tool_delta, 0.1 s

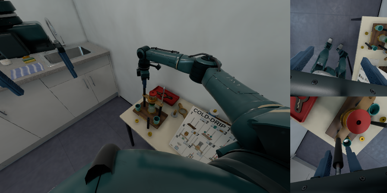R -6 406 523, 0 100 0, 14 0 -99, 33. L -258 152 212, 0 100 0, 79 0 61, 110. Base. Head -18 45. Camera 665, 0 71 71, 100 0 0

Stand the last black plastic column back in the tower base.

R500500458500500500505 L500500500 B500500500 E500500
